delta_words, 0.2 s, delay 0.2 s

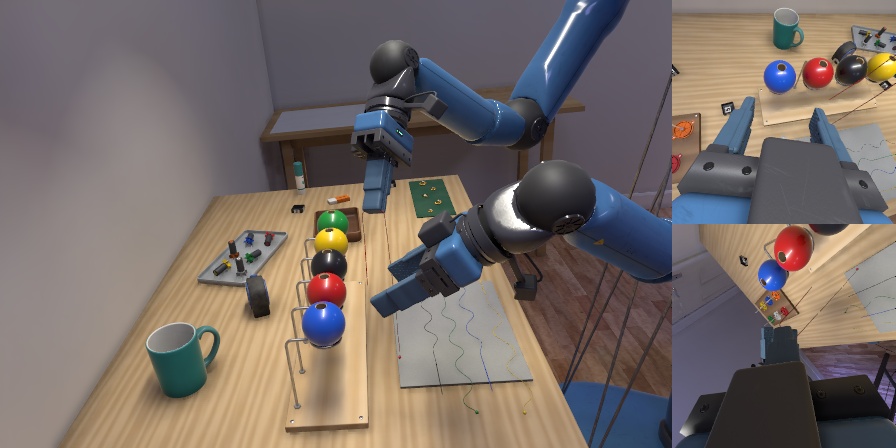R 22 305 692, -23 73 -65, 49 66 56, 0. L 32 366 568, -76 59 28, 35 1 94, 68. Camera 591, -5 43 90, 99 11 0

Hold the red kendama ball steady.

R left 27 up 30 near 13 tipnear 4 ccw 13 tipleft 9 open 1 L down 3 away 34 tipaway 1 ccw 6 tipleft 2
